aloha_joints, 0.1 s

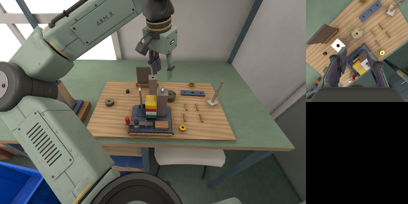R joints -37 108 55 109 -117 -105 -23, 593 -173 199, 8 -16 -98, -87 -50 0, 51. Torso joints 604. Base. Head -17 47. Camera 232 -24 454, 65 -20 -73, -30 -95 0
[-0.651, 1.888, 0.958, 1.899, -2.046, -1.834, -0.396, 0.42, 0.604, 0.000, 0.000, 0.000, -0.303, 0.816]

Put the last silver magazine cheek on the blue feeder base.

[-0.638, 1.860, 1.016, 1.841, -2.031, -1.814, -0.038, 0.42, 0.604, 0.000, 0.000, 0.000, -0.303, 0.816]
